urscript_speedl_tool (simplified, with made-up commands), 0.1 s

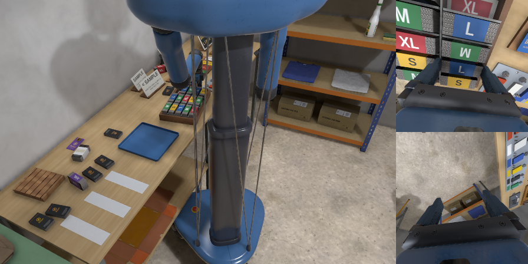R 356 788 1532, 6 95 31, -71 -18 68, 94. L -38 977 1588, 0 100 0, 28 0 96, 94. Base. Camera 1040, -2 63 77, 100 3 0

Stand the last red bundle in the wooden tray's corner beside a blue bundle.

right: speedl(in_tool([0.000, 0.000, 0.000, 0.00, 0.00, 0.00]), a=5)
right: rq_move(0)
left: speedl(in_tool([-0.002, -0.003, -0.092, 0.00, 0.00, 0.00]), a=5)
left: rq_move(5)
set_base([0.000, 0.000, 0.00])
